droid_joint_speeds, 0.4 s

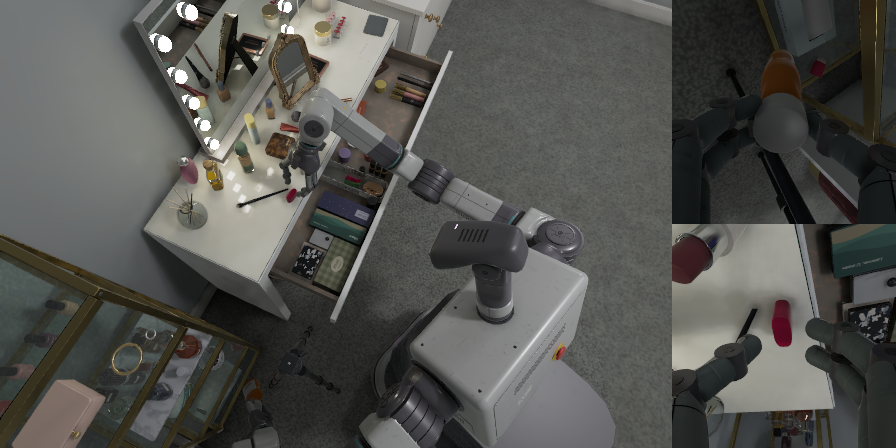R joints 101 -3 -27 57 -131 110 28, 767 50 820, 2 36 -93, -99 -14 -8, 33, tips 0 -26 145, 12 24 146, -12 24 146. L joints 40 87 -73 86 -128 -5 34, 442 575 323, 50 -3 -86, 86 -4 50, 28, tips 0 22 145, 12 -23 146, -12 -23 146. Torso joints 16. Camera 346 321 1727, 26 -28 -92, -69 -72 2

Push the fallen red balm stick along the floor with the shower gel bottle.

[0.00, 0.00, 0.00, 0.00, 0.00, 0.00, 0.00, 0.74, 0.000, 0.000, 0.000, 0.000, 0.000, 0.000, 0.000, 0.000, 0.000, -0.05, -0.51, 0.13, -0.65, -0.15, -0.55, -0.34, 0.90, 0.000, 0.000, 0.000, 0.000, 0.000, 0.000, 0.000, 0.004, -0.003, 0.000]
